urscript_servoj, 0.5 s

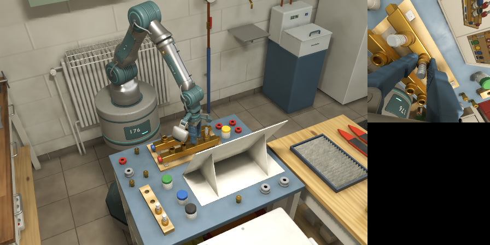R joints -22 30 115 0 35 162, 483 179 951, 0 0 -100, 64 -77 0, 26. Torso joints 226. Base. Camera 1512 -313 1973, -72 31 -63, 43 90 -5
servoj([-0.3780, 0.5191, 2.0109, -0.0065, 0.6050, 2.8337])
rq_move(183)
set_torso([0.226])
set_base([0.000, 0.000, 0.0000])

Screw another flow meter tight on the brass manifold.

servoj([-0.3804, 0.5171, 2.0082, -0.0088, 0.6128, 2.8336])
rq_move(140)
set_base([0.000, 0.000, -0.0002])
